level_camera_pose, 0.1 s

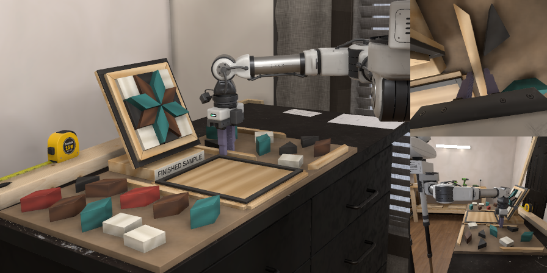R 45 425 1485, 1 100 0, 60 -1 80, 25. Base. Camera 460, -1 25 97, 100 4 0
R511606621501600500560499580025 B500500500

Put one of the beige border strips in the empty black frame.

R511606621501600500560499580013
